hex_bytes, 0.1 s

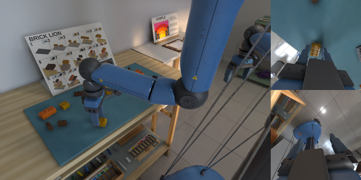R 510 448 737, 0 100 0, 98 0 21, 94. L -142 500 501, 0 100 0, 13 0 99, 45. Camera 539, 1 58 81, 100 -2 0

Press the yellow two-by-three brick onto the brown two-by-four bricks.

80080080080080080000080180081F800800800D0A
